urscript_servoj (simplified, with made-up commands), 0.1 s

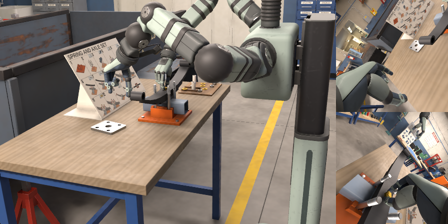R joints 137 18 21 108 -12 -24 -73, 463 -59 929, 0 3 -100, 16 99 2, 4, tips 11 28 104, 13 51 105, 6 37 56, -8 34 51. L joints 159 80 52 112 78 -10 -71, 437 378 1041, 1 0 -100, -97 26 -1, 39, tips 12 -4 104, 12 -75 106, 5 -36 62, -8 -33 55. Torso joints 679. Base. Camera -121 1406 1388, 34 -88 -34, -93 -35 -3
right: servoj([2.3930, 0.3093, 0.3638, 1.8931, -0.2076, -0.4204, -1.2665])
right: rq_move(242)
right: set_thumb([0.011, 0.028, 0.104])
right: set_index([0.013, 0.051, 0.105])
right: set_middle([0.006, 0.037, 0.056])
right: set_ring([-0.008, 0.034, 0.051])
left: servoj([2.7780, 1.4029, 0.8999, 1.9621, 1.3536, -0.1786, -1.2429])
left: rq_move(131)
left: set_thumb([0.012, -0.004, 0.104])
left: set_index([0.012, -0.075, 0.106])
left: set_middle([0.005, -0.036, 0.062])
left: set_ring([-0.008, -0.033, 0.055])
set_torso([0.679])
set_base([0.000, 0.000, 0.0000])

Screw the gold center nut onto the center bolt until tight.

right: servoj([2.4768, 0.3028, 0.4074, 2.0881, -0.0311, -0.0232, -0.8730])
right: rq_move(255)
right: set_thumb([0.014, 0.046, 0.098])
right: set_index([0.016, 0.035, 0.099])
right: set_ring([-0.008, 0.034, 0.050])
left: servoj([2.7767, 1.4033, 0.8989, 1.9610, 1.3520, -0.1775, -1.2445])
left: set_middle([0.005, -0.036, 0.063])
set_base([0.000, 0.000, -0.0003])
